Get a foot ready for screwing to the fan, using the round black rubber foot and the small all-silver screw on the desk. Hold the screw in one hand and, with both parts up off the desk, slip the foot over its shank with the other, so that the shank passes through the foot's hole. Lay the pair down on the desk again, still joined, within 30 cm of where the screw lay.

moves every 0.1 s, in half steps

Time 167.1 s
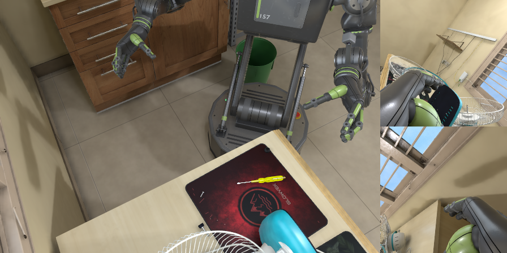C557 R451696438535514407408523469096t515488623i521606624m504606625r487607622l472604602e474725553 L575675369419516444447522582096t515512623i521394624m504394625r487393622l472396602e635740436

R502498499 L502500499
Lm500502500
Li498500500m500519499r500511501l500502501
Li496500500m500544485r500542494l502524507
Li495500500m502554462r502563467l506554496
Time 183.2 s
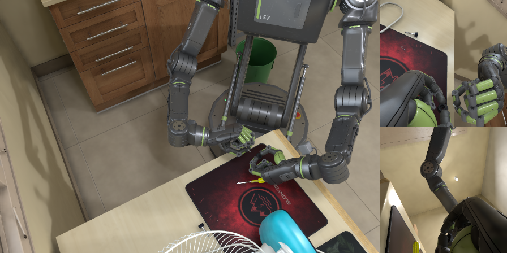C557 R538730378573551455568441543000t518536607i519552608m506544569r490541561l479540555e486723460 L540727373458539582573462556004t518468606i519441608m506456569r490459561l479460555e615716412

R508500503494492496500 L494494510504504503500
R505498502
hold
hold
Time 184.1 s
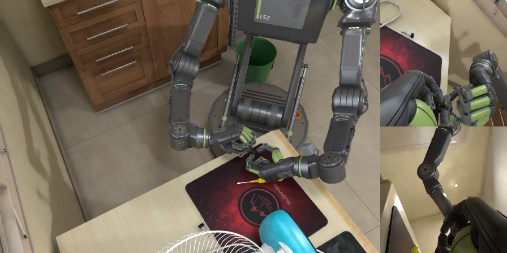C557 R539730378576549457565441547000t518537607i520553608m506544569r490541561l479540555e487723458 L537726375449529581573466559004t518468606i519441608m506456569r490459561l479460555e616720415

L496502511507486514500
L496504511
L495504509502498504500
hold
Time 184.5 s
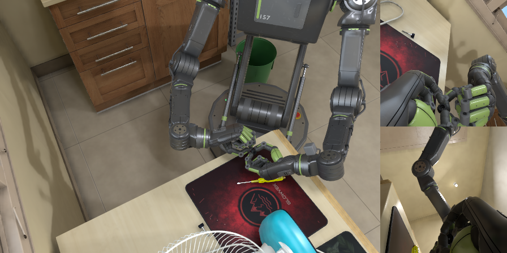C557 R539730378575549457566441547000t518537607i520553608m506544569r490541561l479540555e487723458 L536727377443524579572468562004t518468606i519442608m506456569r490459561l479460555e617726419

hold
hold
L500498504
L499500507
L498502510
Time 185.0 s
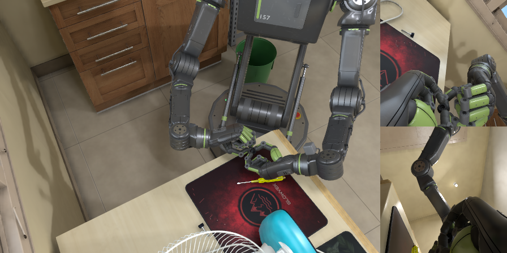C557 R539730378576549457566441547000t518537607i520553608m506544569r490541561l479540555e487723458 L536728377443524579572468562004t518468606i519441608m506456569r490459561l479460555e617726419

L499502507
L498502505
L498502505
L497502508e506500499
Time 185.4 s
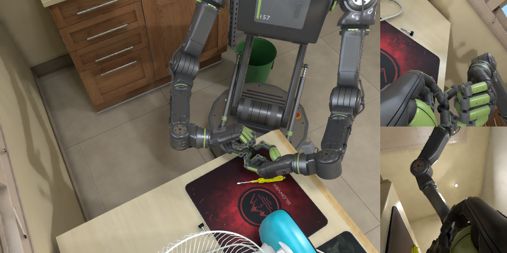C557 R539730378576549457565441547000t518537607i520553608m506544569r490541561l479540555e487723458 L536728378443524579572468562004t518468606i519442608m506456569r490459561l479460555e617727420

L497502508e512500496
L499502507e512498496
Le509496496
hold
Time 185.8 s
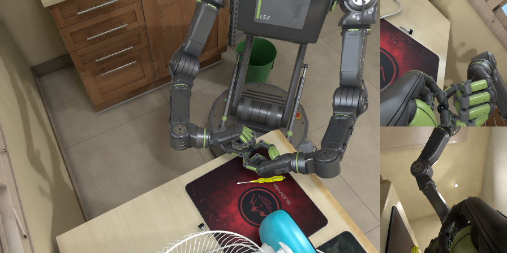C557 R539730378575549457566441547000t518537607i520553608m506544569r490541561l479540555e487723458 L535729379443524579572468562004t518468606i519441608m506456569r490459561l479460555e620727420

L501500502
hold
Rt501502499i500498499
Li500502499
